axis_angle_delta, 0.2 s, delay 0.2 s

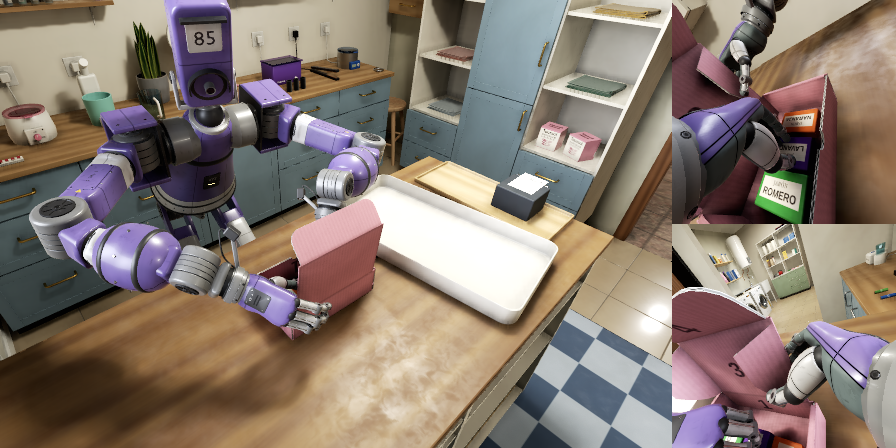R 675 -62 119, -3 84 -55, 100 4 0, 56, tips 17 11 125, 21 82 125, 4 82 125, -12 82 121. L 568 12 41, 5 -7 -100, -60 80 -9, 21, tips 15 -29 125, 21 -65 125, 4 -65 125, -12 -66 122. Base. Camera 1107 -360 685, -63 50 -60, 61 79 3

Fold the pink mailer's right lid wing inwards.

right position: -2.1 -6.2 0.1; rotation: 0.48 -0.04 0.88 0.1; gripper: 5.2; thumb: -0.2 0.5 -0.1; index: 0.0 -0.1 0.0; middle: 0.0 -0.1 0.0; ring: 0.0 -0.1 0.0
left position: 0.0 0.0 -0.4; rotation: -0.70 0.63 0.33 0.2; gripper: 2.4; thumb: 0.1 0.3 0.0; index: 0.0 0.1 0.0; middle: 0.0 0.0 0.0; ring: 0.0 0.0 0.0
base: 0.0 0.0 0.0
